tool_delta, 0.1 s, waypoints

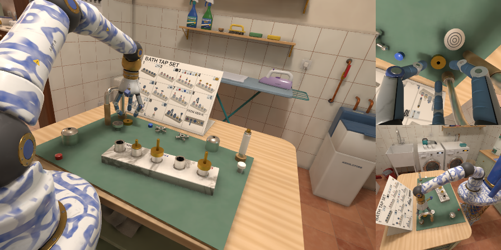R -208 370 824, -6 100 2, -92 -6 39, 52, tips 0 -34 147, 29 17 147, -29 17 147. Base. Camera 440, 6 44 90, 99 -13 0

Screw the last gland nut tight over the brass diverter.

R500500506500500502501t500500500i500501500m500500500
